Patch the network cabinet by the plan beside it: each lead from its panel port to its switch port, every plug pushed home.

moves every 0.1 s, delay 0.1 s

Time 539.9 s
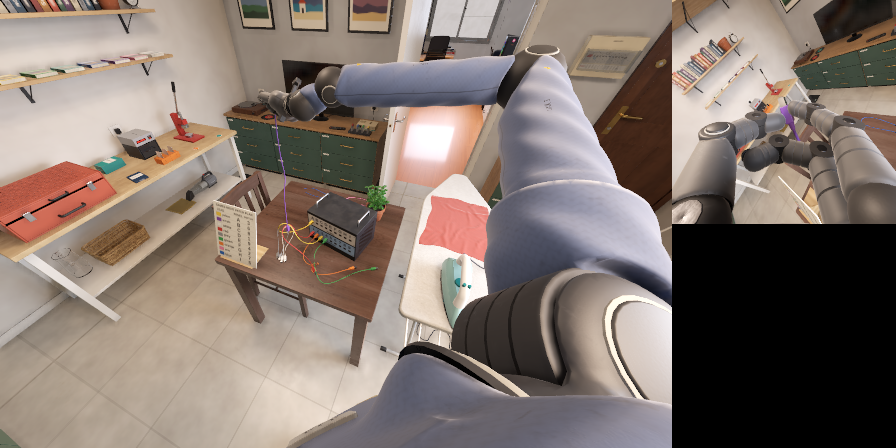C543 R443570475449526582572565525000t500490666i515514676m485475619e599530393

R500498496
R501498496
hold
hold
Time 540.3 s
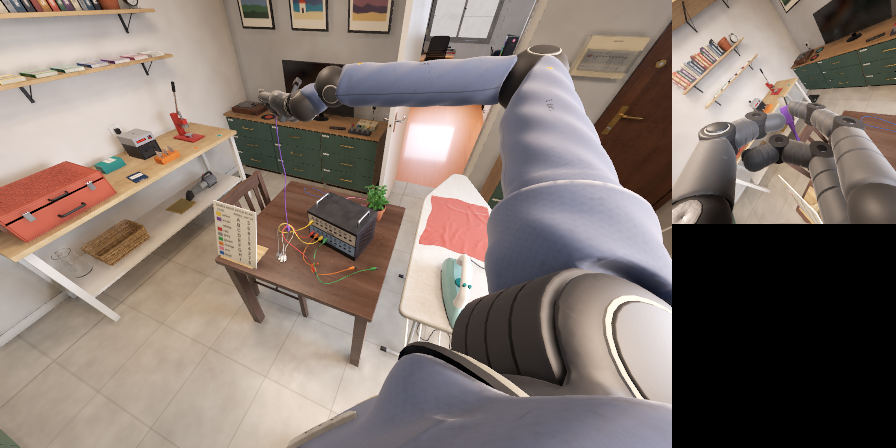C543 R443570475449527582572565525000t500490666i515514676m485475619e600530392

hold
R499498498
hold
hold
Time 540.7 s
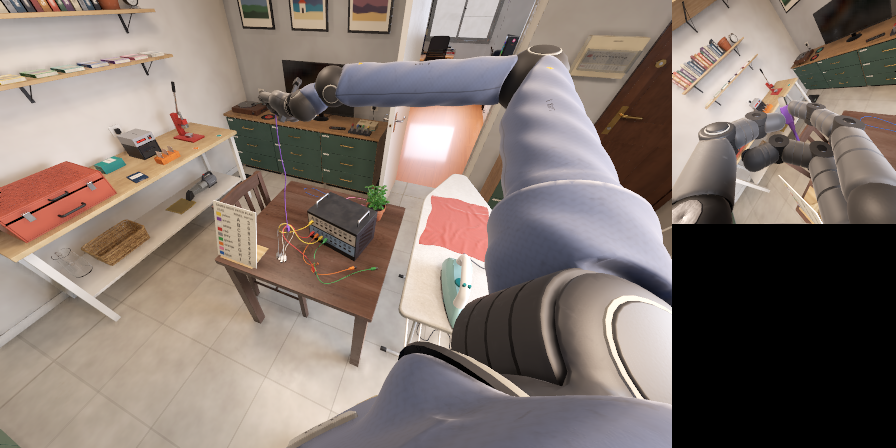C543 R443570475449527582572565525000t500490666i515514676m485475619e599530392

hold
hold
hold
R498497495
R496496491
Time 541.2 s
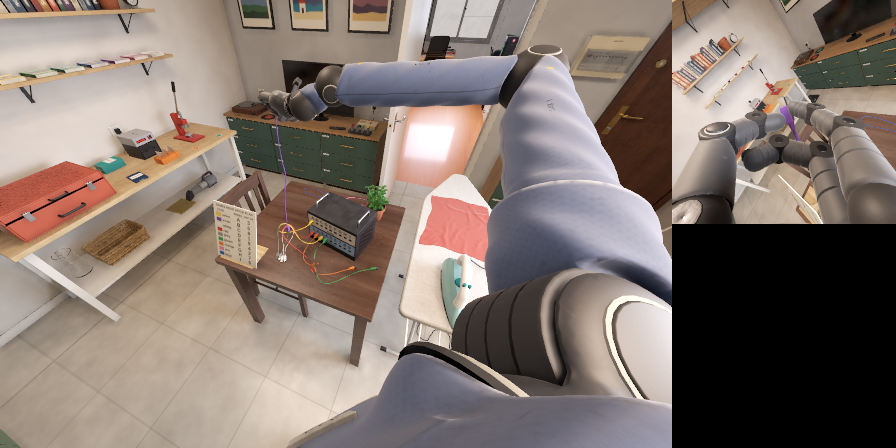C543 R443570475449527582572565524000t500490666i515514676m485475619e599530392

R492495485
R489493480501501500500e492493502
R486492474e489492503
R484492471
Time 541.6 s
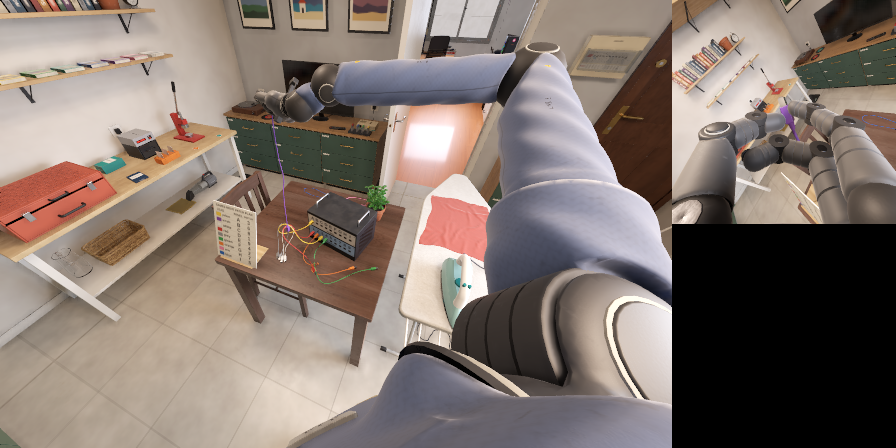C543 R440569468449526582572565525000t500490666i515514676m485475619e596527393

R484493471
R484492472
R483492471
R483493471e481490504
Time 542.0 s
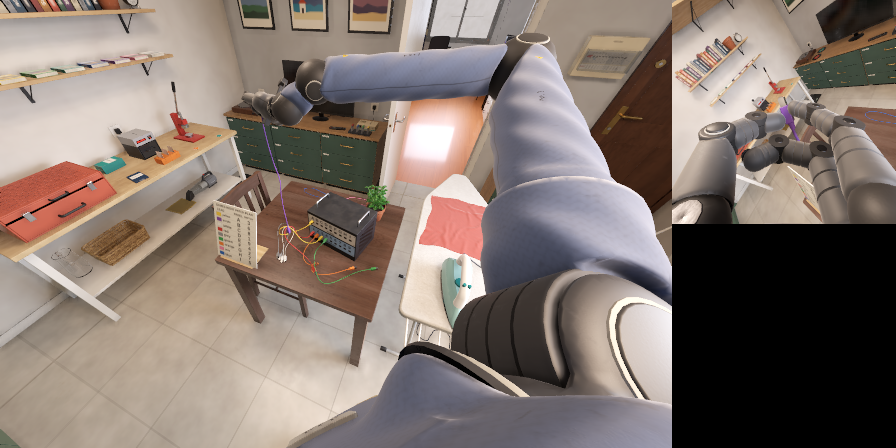C543 R433566457449526582572565525000t500490666i515514676m485475619e589525395

R482493472
R482493472
R483494473
R484494476
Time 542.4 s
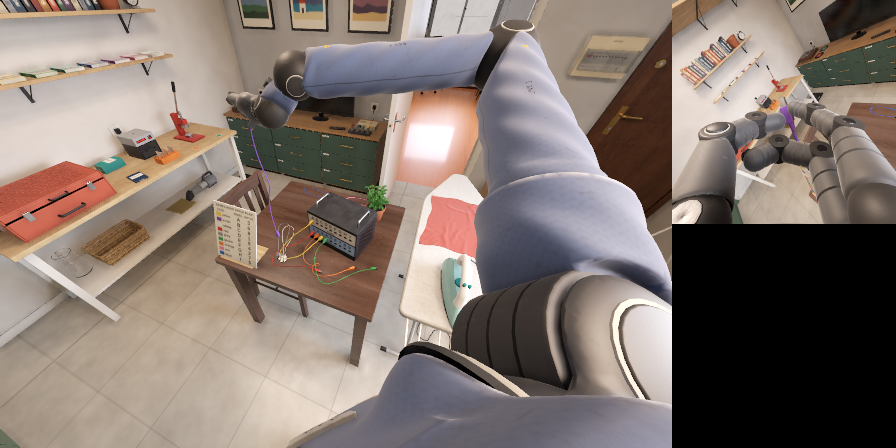C543 R426564446449526582572565525000t500490666i515514676m485475619e579520397

R487496480
R489496484e485493502
R494497489
R496497493
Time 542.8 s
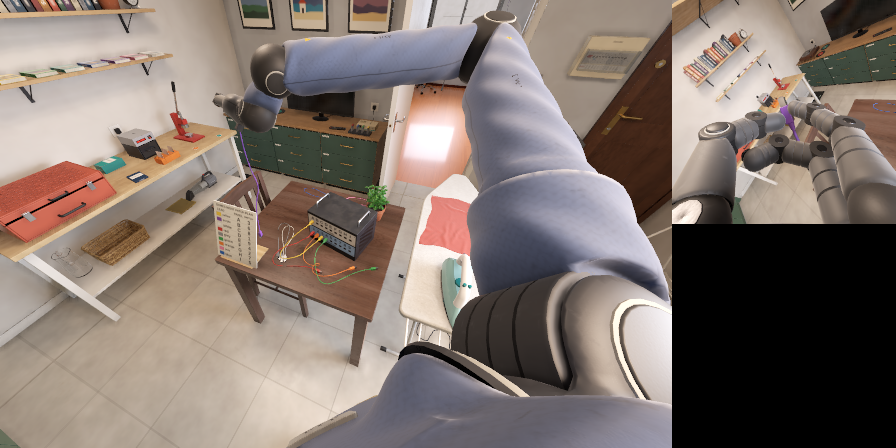C543 R422563439449526582572565525000t500490666i515514676m485475619e572517398

R498498495
R498498496
hold
hold
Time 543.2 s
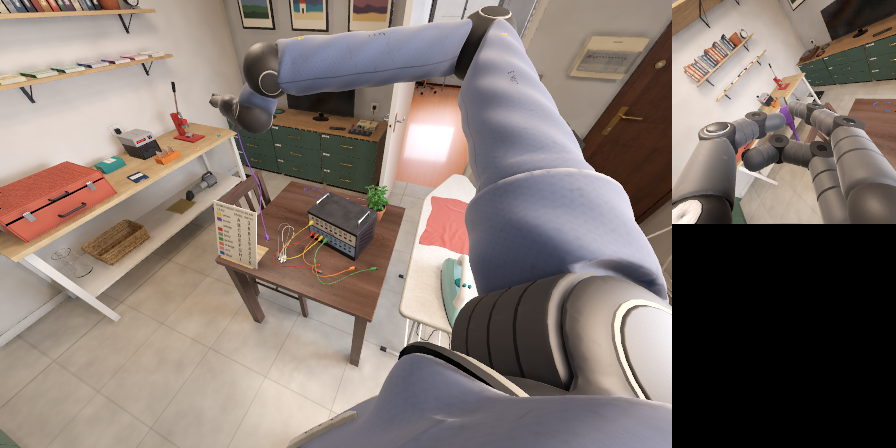C543 R421563438449526582572564524000t500490666i515514676m485475619e570516398

hold
hold
hold
hold
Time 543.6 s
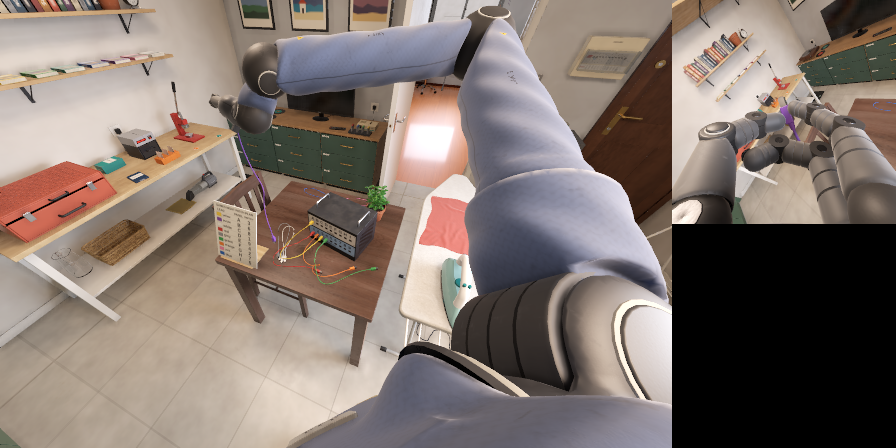C543 R421563438449526582573564524000t500490666i515514676m485475619e570516398

hold
hold
hold
hold
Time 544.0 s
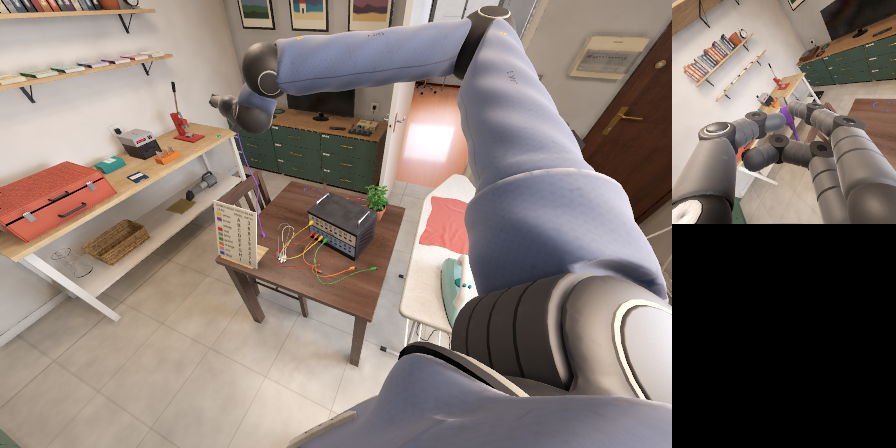C543 R421563438449526582573564524000t500490666i515514676m485475619e570516398

hold
hold
hold
hold
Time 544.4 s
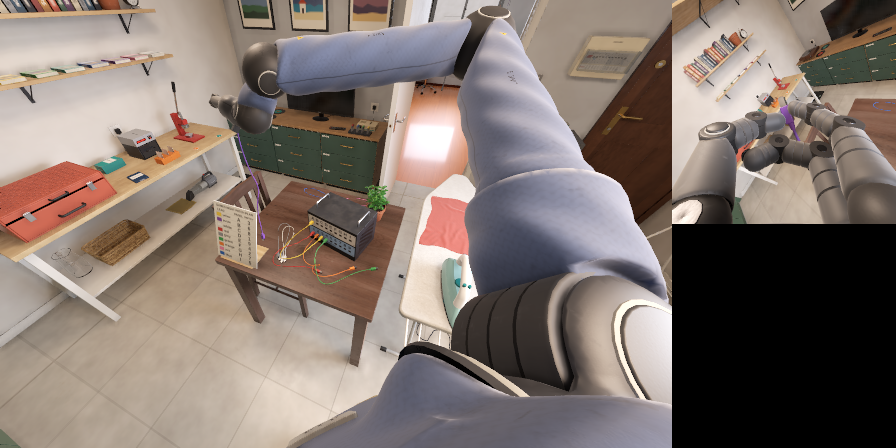C543 R421563438449526582573564524000t500490666i515514676m485475619e570516398

hold
hold
hold
hold
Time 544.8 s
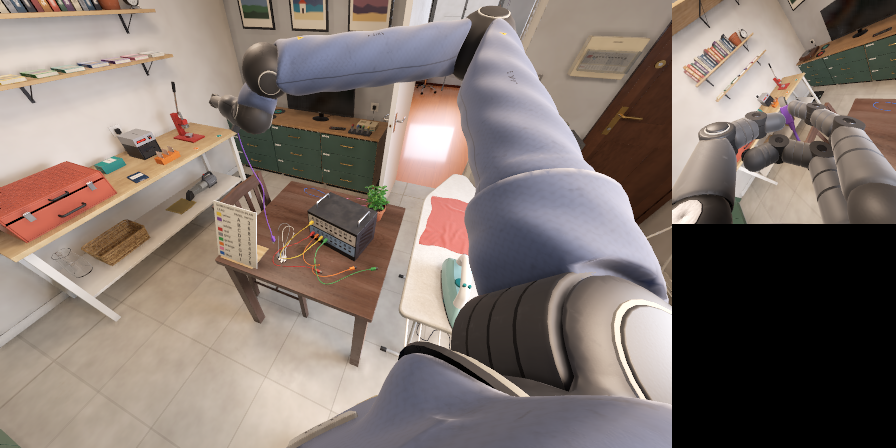C543 R421563438449526582573564524000t500490666i515514676m485475619e570516398

hold
hold
hold
hold
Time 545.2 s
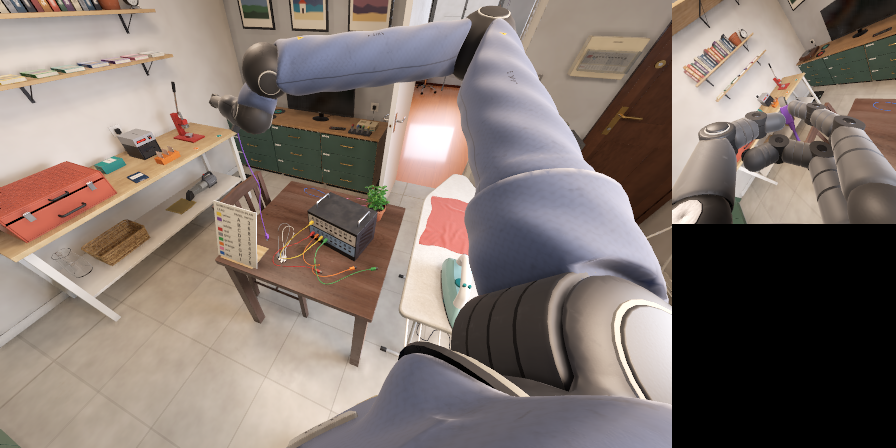C543 R421563438449526582573564524000t500490666i515514676m485475619e570516398

hold
hold
hold
hold
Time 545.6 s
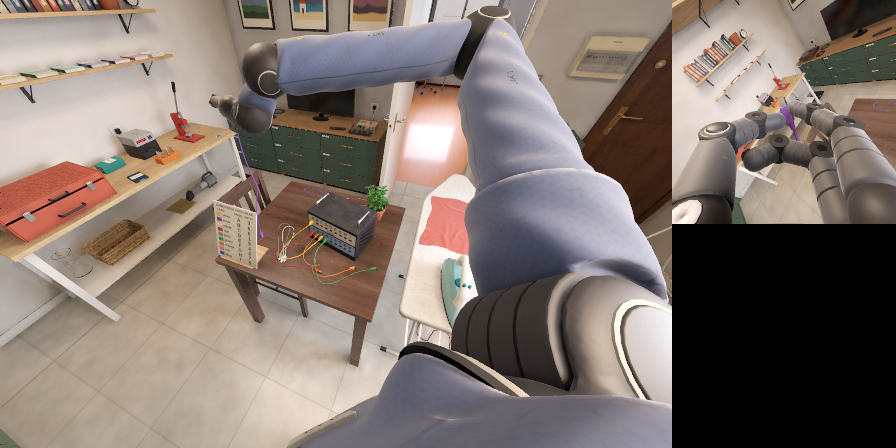C543 R421563438449526582573564524000t500490666i515514676m485475619e570516398

hold
hold
hold
hold
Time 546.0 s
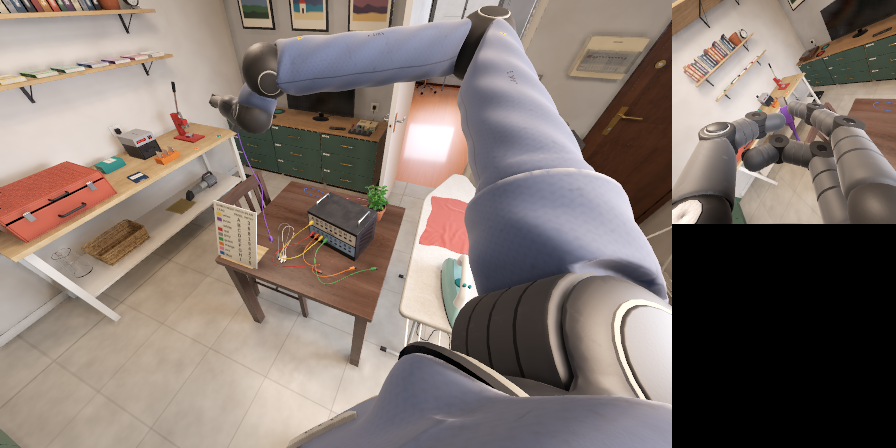C543 R421563438449526582573564524000t500490666i515514676m485475619e570516398

hold
hold
hold
hold
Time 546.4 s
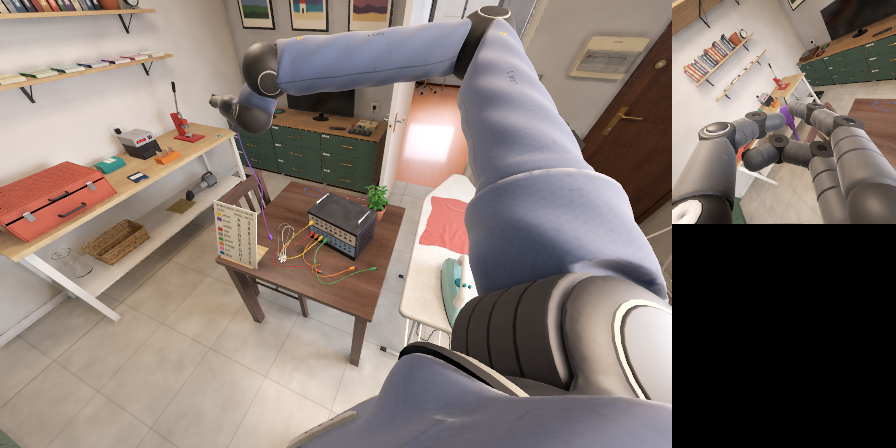C543 R421563438449526582573564524000t500490666i515514676m485475619e570516398

hold
hold
hold
hold
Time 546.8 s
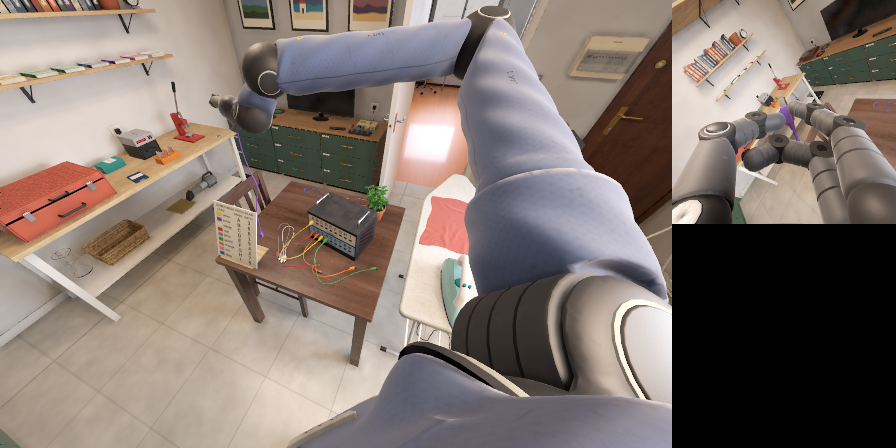C543 R421563438449526582573564524000t500490666i515514676m485475619e570516398

hold
hold
hold
hold
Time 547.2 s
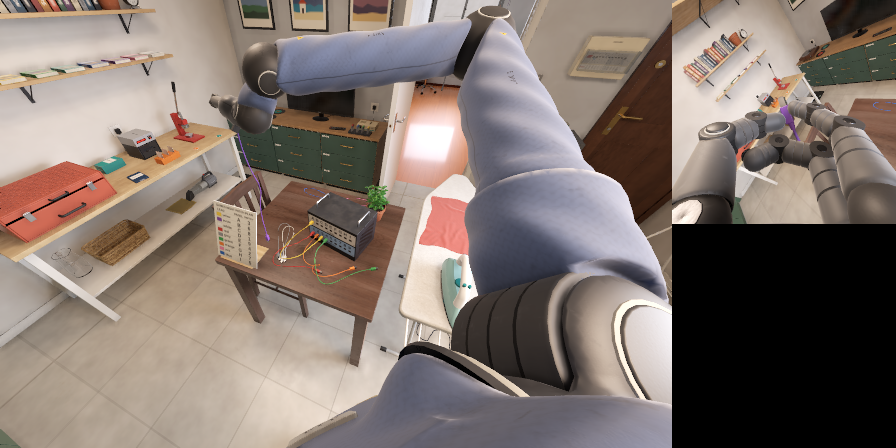C543 R421563438449526582573564524000t500490666i515514676m485475619e570516398

hold
hold
hold
hold
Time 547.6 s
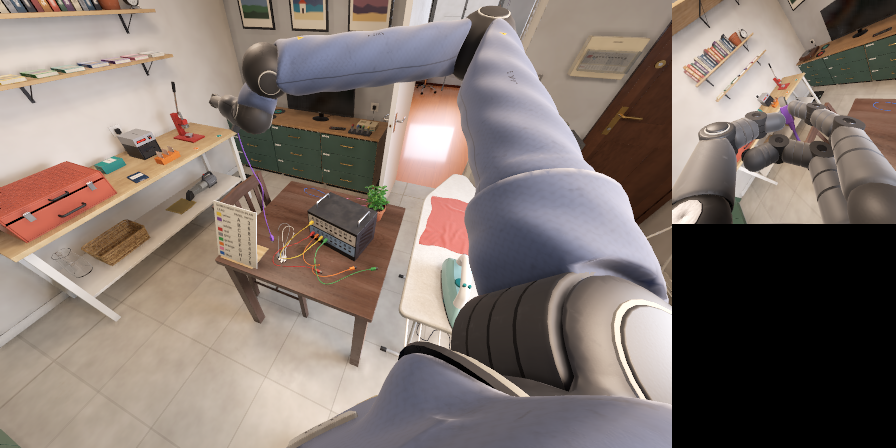C543 R421563438449526582573564524000t500490666i515514676m485475619e570516398

hold
hold
hold
hold
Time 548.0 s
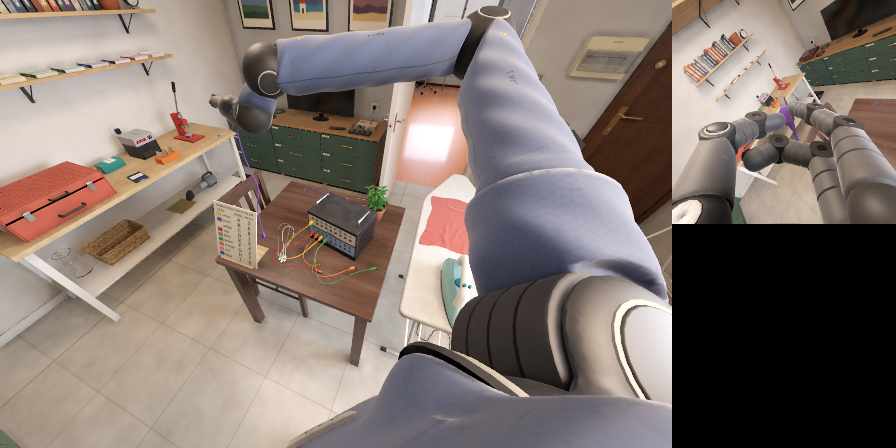C543 R421563438449526582573564524000t500490666i515514676m485475619e570516398

hold
hold
hold
hold
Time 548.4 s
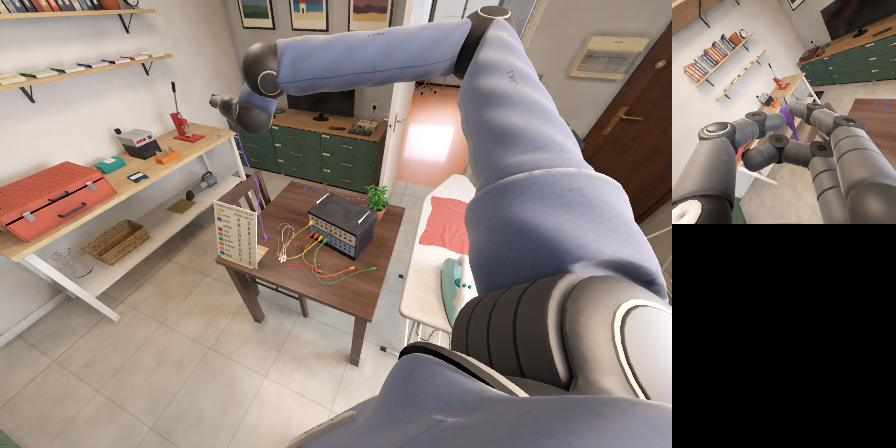C543 R421563438449526582573564524000t500490666i515514676m485475619e570516398

hold
hold
hold
hold
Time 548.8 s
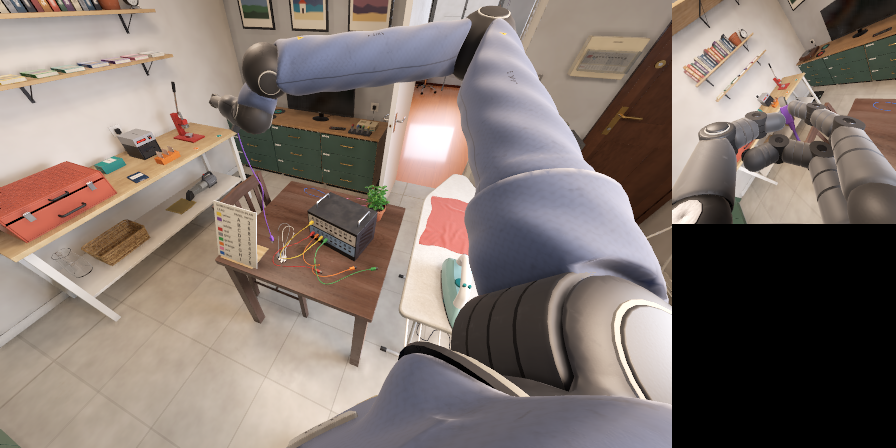C543 R421563438449526582573564524000t500490666i515514676m485475619e570516398

hold
hold
hold
hold
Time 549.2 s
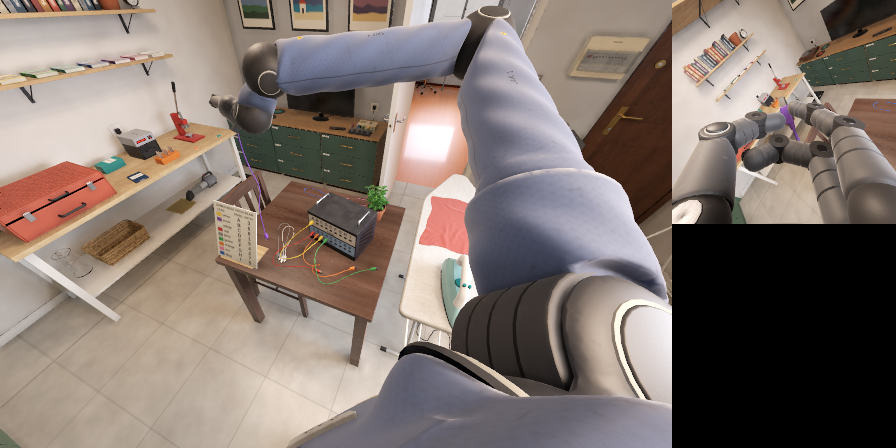C543 R421563438449526582573564524000t500490666i515514676m485475619e570516398

hold
hold
hold
hold
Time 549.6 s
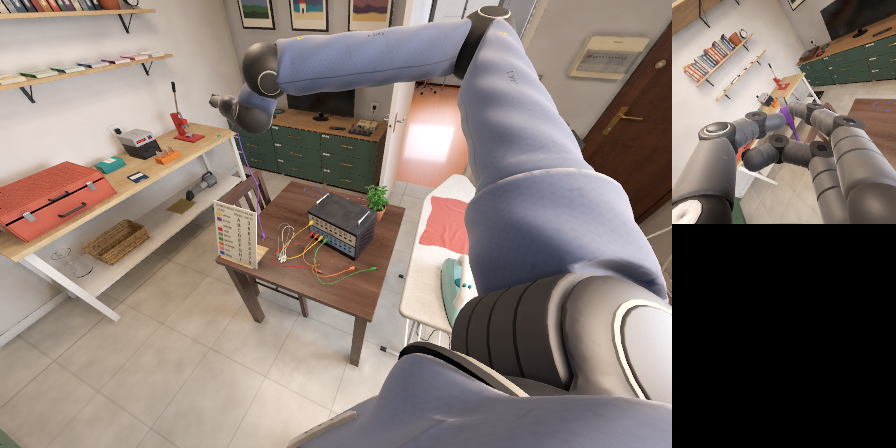C543 R421563438449526582573564524000t500490666i515514676m485475619e570516398

hold
hold
hold
hold
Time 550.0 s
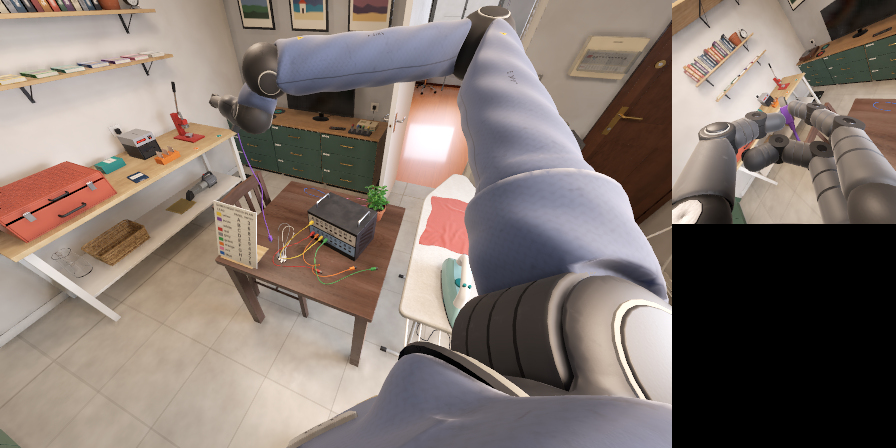C543 R421563438449526582573564524000t500490666i515514676m485475619e570516398

hold
hold
hold
hold
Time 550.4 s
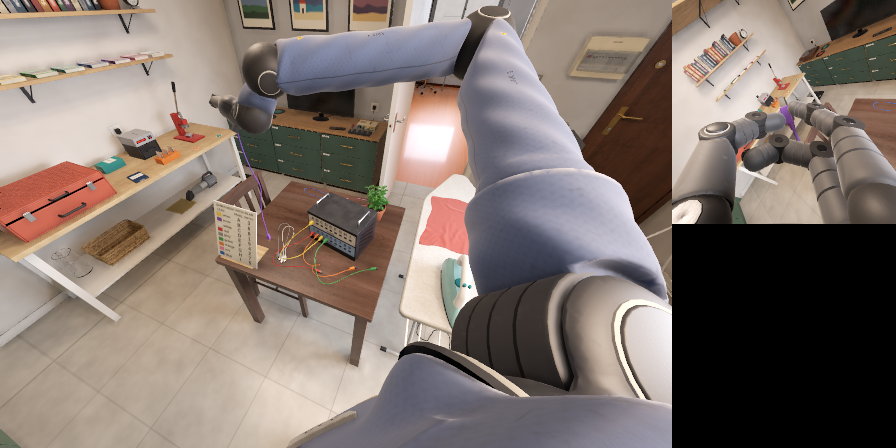C543 R421563438449526582573564524000t500490666i515514676m485475619e570516398

hold
hold
hold
hold
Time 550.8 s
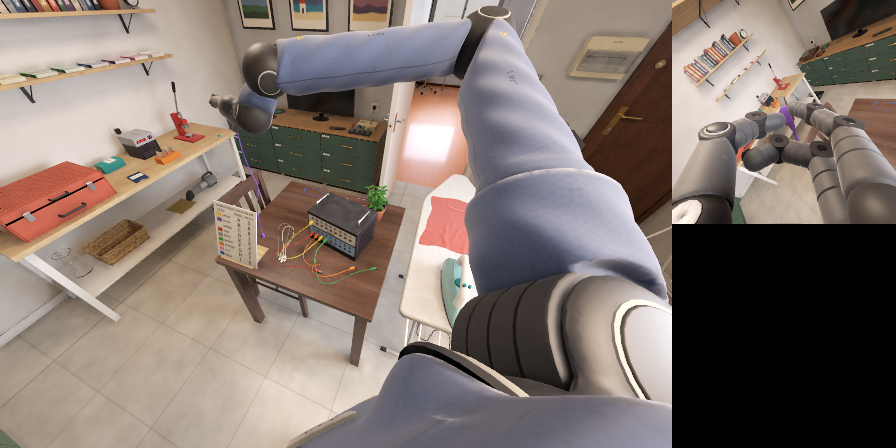C543 R421563438449526582573564524000t500490666i515514676m485475619e570516398

hold
hold
hold
hold
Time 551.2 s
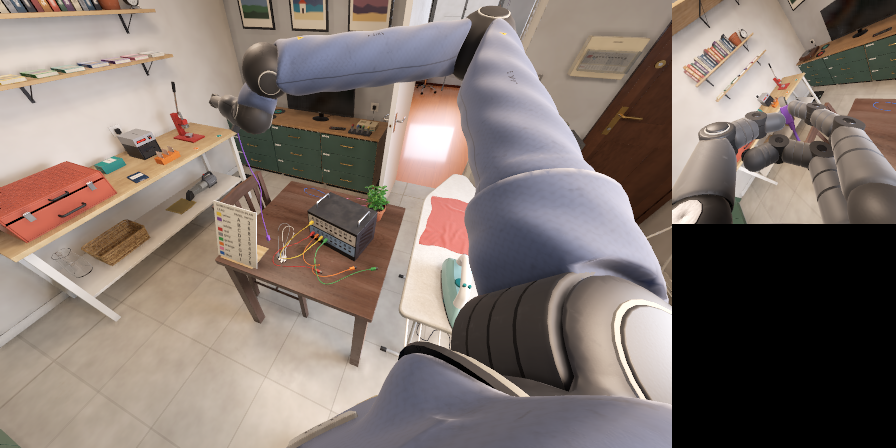C543 R421563438449526582573564524000t500490666i515514676m485475619e570516398

hold
hold
hold
hold
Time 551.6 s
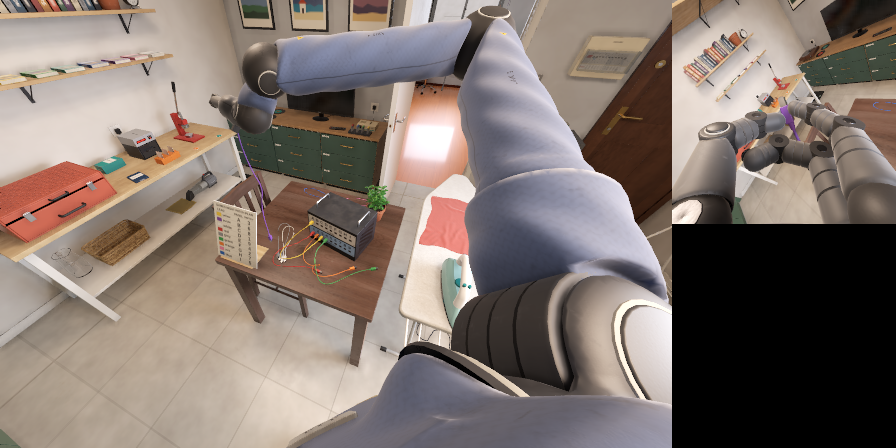C543 R421563438449526582573564524000t500490666i515514676m485475619e570516398

hold
hold
hold
hold
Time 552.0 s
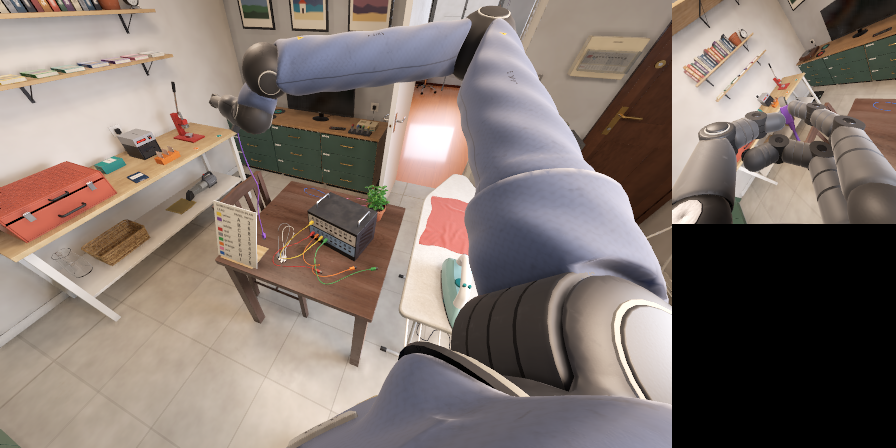C543 R421563438449526582573564524000t500490666i515514676m485475619e570516398

hold
hold
hold
hold
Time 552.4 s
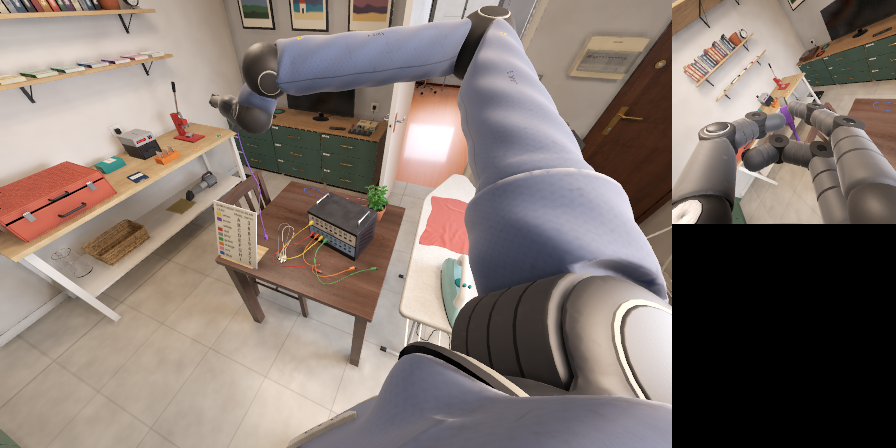C543 R421563438449526582573564524000t500490666i515514676m485475619e570516398

hold
hold
hold
hold
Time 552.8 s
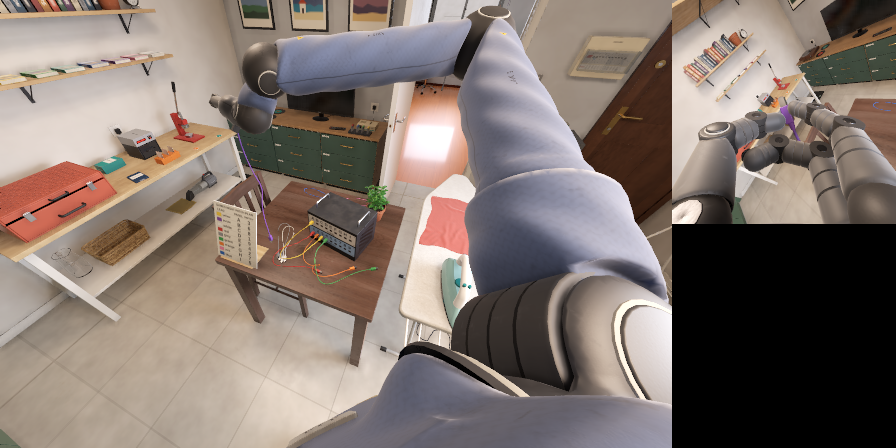C543 R421563438449526582573564524000t500490666i515514676m485475619e570516398

hold
hold
hold
hold
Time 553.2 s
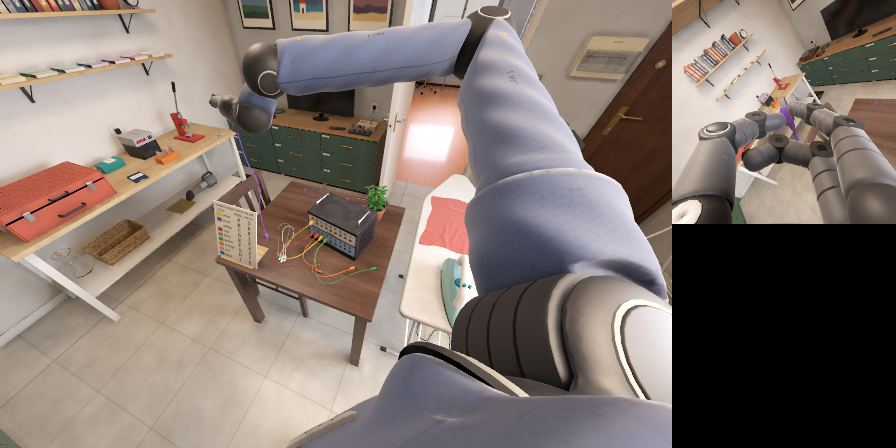C543 R421563438449526582573564524000t500490666i515514676m485475619e570516398

hold
hold
hold
hold
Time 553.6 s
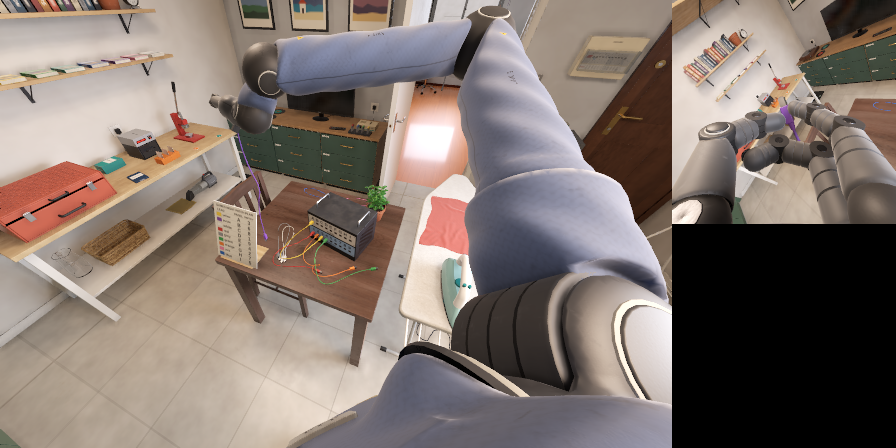C543 R421563438449526582573564524000t500490666i515514676m485475619e570516398

hold
hold
hold
hold
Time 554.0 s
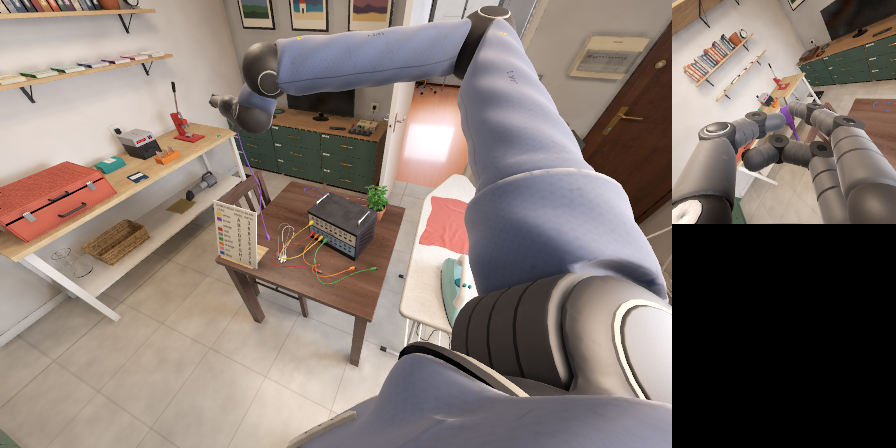C543 R421563438449526582573564524000t500490666i515514676m485475619e570516398

hold
hold
hold
hold
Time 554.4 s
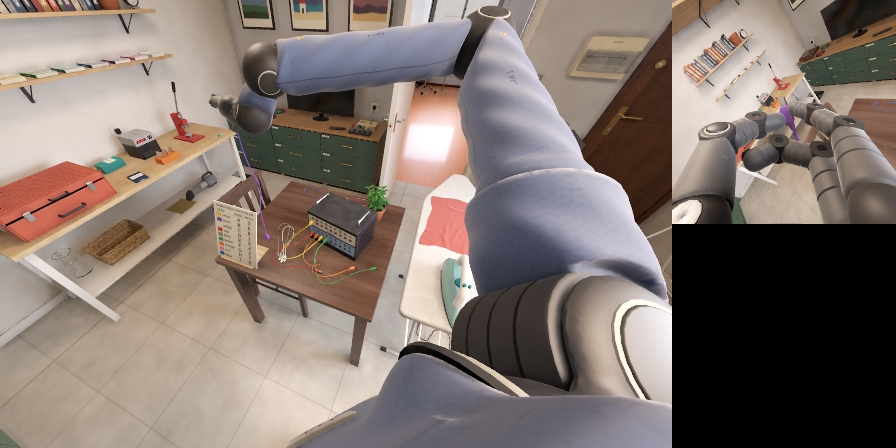C543 R421563438449526582573564524000t500490666i515514676m485475619e570516398

hold
hold
R504498497499499500500
R510499497498497499500
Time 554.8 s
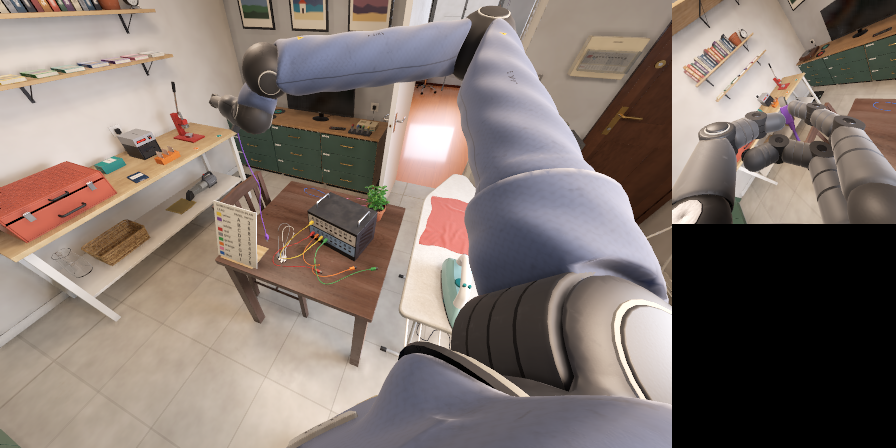C543 R422563438449527582572564524000t500490666i515514676m485475619e572517398

R520501496496494498500
R529502495495492498500
R537503494494490498500
R541504494493488497500
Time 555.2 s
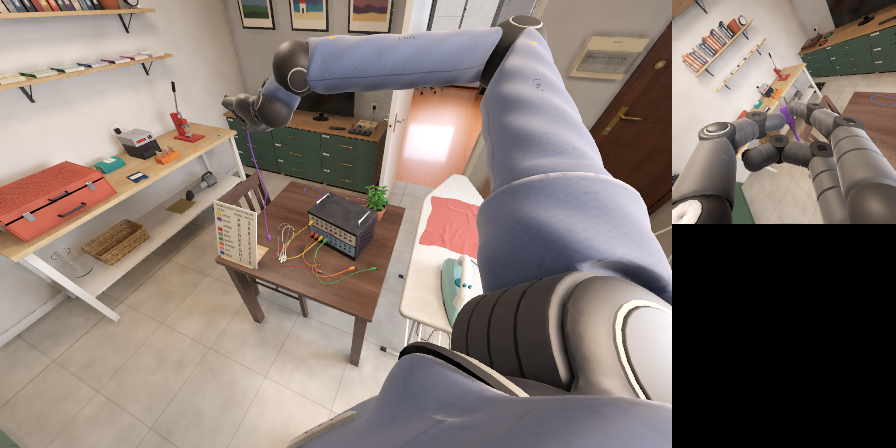C543 R433565437442533574572564527000t500490666i515514676m485475619e592522394

R542504494492487496500e571522473
R541503494492487496500e566521471
R540504494493487496500e560521470
R541506495493487496500
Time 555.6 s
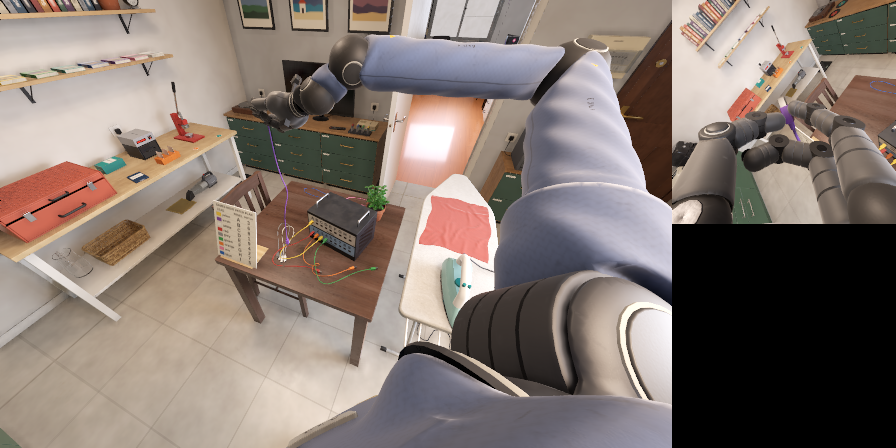C543 R449568435433544559570563533000t500490666i515514676m485475619e617529383

R542507495493489496500
R543507495493491497500
R542507494492493498500
R541508494492494499500
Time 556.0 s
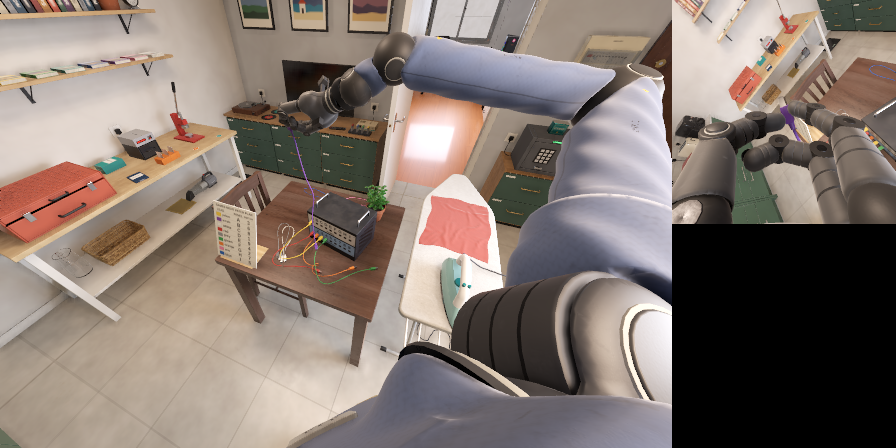C543 R467571433428552546568564536000t500490666i515514676m485475619e634537372

R541509494492495499500
R542510495492496499500
R542509494493496499500
R541510494493496499500
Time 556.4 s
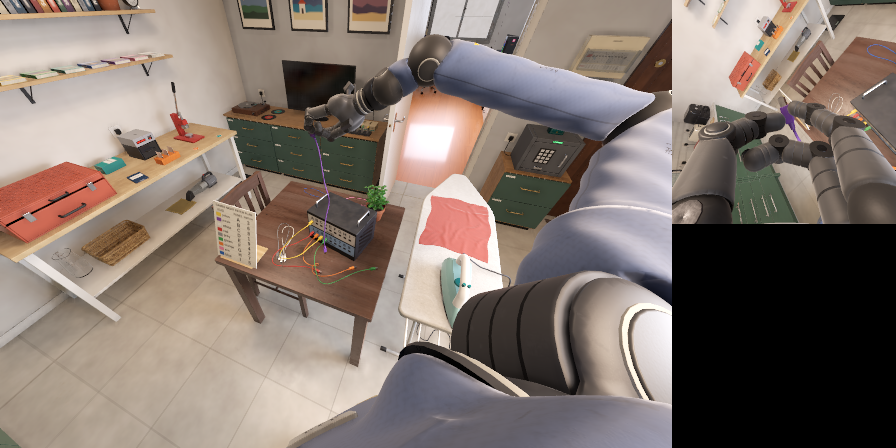C543 R485576431426557535567567533000t500490666i515514676m485475619e647545360

R541510494492496500500
R540511495492497500500
R540512495492497499500
R540512494492496499500
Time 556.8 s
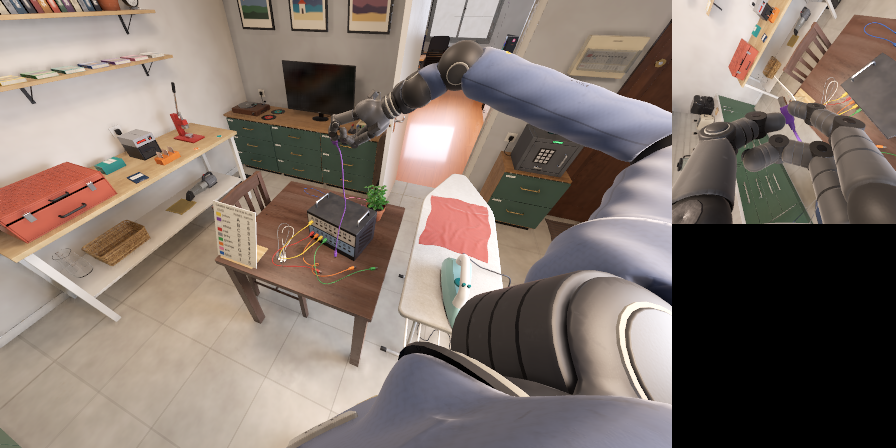C543 R502581429424560526565570529000t500490666i515514676m485475619e656551350

R540513494492496499500
R539514494492496498500
R539515495492497498500
R538515495492497498500
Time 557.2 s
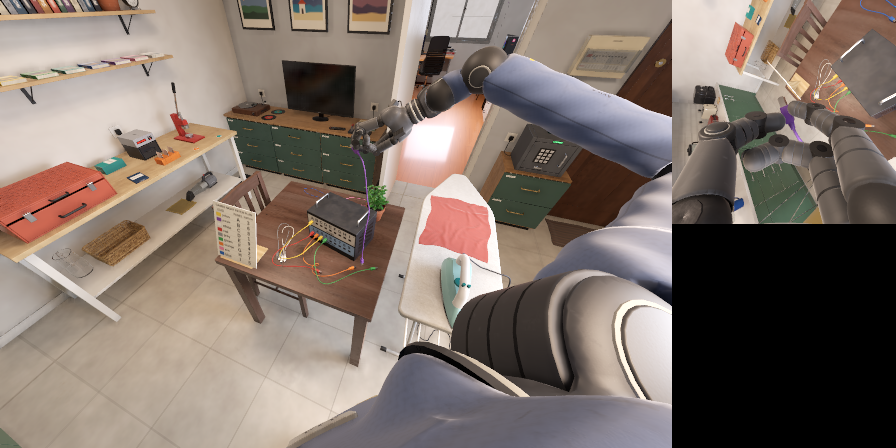C543 R519588427424563515565572524000t500490666i515514676m485475619e662556341

R535515495493497498500e507510488
R531514495493497498500e504509491
R526512496494497499500e503507492
R520509496495498499500
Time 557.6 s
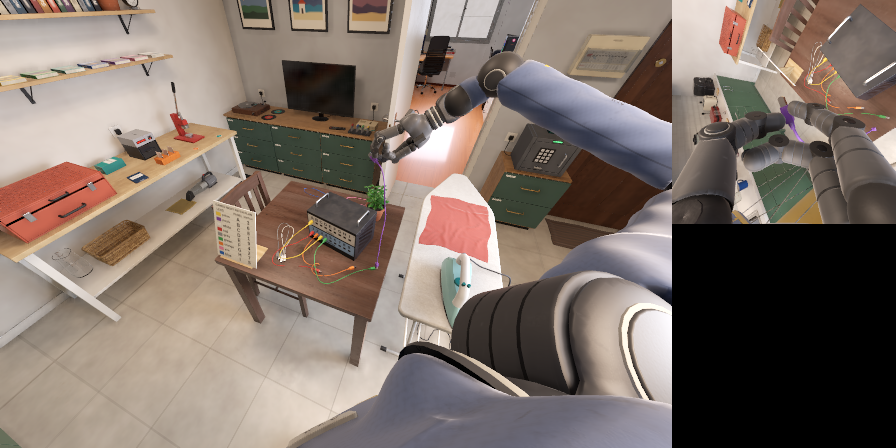C543 R532594426424565506565574520000t500490666i515514676m485475619e665559336

R512506496
R506502498499499498500
R503500498
R502499498
